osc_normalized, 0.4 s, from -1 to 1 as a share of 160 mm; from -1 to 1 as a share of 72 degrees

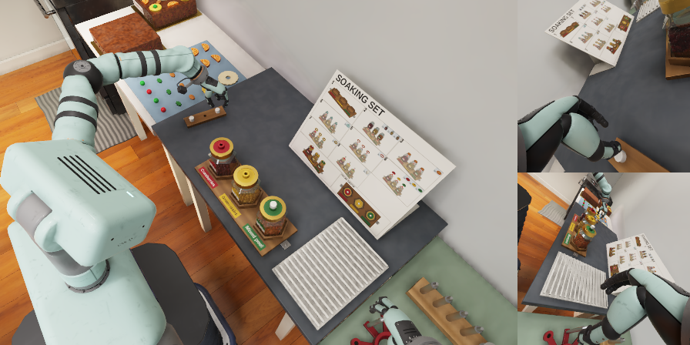R 442 -370 1053, 0 0 -100, 51 86 0, 67, tips 13 0 104, 20 79 106, 6 79 106. L 568 445 912, 0 -1 -100, -80 60 0, 16, tips 13 -19 105, 13 -60 105, 5 -37 62. Base. Camera 189 -282 1745, 33 42 -84, 81 -59 2

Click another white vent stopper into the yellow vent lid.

[0.000, 0.000, 0.000, 0.000, 0.000, 0.000, -0.66, 0.000, 0.000, 0.000, 0.000, 0.000, 0.000, 0.000, 0.000, 0.000, 0.032, 0.143, -0.127, 0.000, 0.000, 0.000, 0.60, 0.000, 0.000, 0.000, 0.000, 0.000, 0.000, 0.000, 0.000, 0.000, 0.000, 0.000, 0.000]
